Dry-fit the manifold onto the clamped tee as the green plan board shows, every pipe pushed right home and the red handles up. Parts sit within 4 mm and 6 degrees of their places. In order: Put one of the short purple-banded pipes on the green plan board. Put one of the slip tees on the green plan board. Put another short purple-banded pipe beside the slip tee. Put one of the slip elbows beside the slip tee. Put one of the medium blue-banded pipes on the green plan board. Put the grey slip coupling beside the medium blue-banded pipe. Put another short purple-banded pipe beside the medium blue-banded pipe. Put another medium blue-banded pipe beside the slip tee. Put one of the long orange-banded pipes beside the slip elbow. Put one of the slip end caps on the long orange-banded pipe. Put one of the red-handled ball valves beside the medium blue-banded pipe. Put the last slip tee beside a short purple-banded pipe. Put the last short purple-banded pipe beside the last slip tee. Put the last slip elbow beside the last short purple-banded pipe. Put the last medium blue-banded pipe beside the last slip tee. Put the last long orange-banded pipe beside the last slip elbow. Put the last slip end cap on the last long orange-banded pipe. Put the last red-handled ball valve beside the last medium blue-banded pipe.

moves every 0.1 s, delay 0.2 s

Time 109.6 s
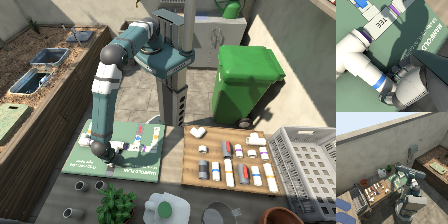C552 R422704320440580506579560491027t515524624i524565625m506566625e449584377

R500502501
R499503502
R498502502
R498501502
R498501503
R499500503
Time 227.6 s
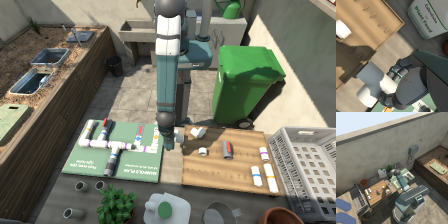C552 R498679342506580560492560420035t515522624i524572625m506571625e500547384

R437509499
R440516499
R448527499
R459535499
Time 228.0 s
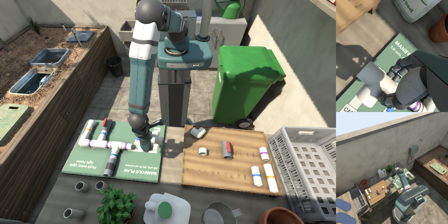C552 R471681341506580560492560421035t515522624i524572625m506571625e485552384

R476538500
R489535500
R497527500
R499518500
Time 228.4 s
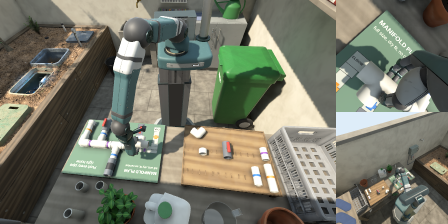C552 R453694341506580560492561421035t515522624i524572625m506571625e473566382

R500509499
hold
hold
hold
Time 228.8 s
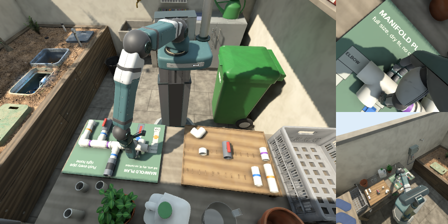C552 R452703341506580560492560421035t515521624i524571625m506571625e472573380

hold
R498500501
R495501501500499500500
R494501501
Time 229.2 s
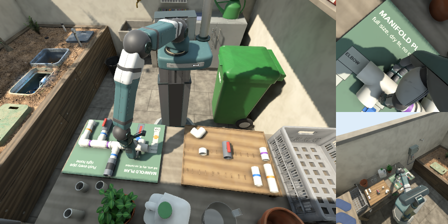C552 R452703341506580560492560420035t515521624i524571625m506571625e472573380

R495501501t499513498i499495499m500493498
R496501500
R497501500
R498501500
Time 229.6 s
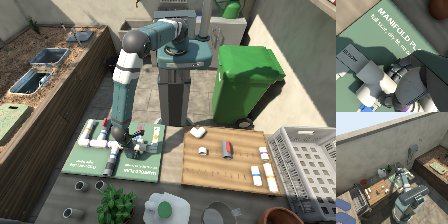C552 R450703341505580560493560420035t516521624i524571625m506571625e471573380

R498501499
R498501498
R498501498
R498501498
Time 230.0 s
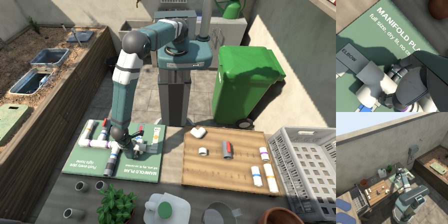C552 R450703341505580560493560420035t515521624i524571625m506570625e471574380

R497500499
R497500500
R496500501
hold
